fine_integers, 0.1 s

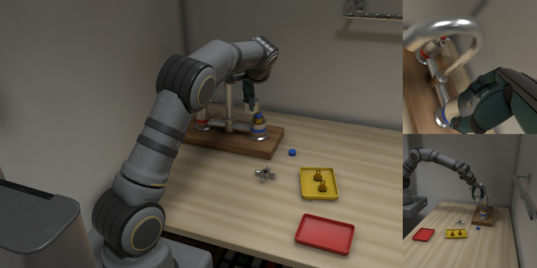R 616 -24 170, 1 0 -100, 87 50 1, 37, tips 13 13 105, 18 62 105, 3 63 105. Base. Camera -385 -404 763, 74 40 -54, 43 -90 -8
61598,-2370,16954,15702,27130,70,3652,1307,1325,10472,1817,6196,10544,292,6279,10510,0,0,0

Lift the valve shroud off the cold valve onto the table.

55498,-1630,12426,15706,27173,4,2149,1371,2361,10340,1768,5426,10411,321,5826,10396,-3,-8,-4
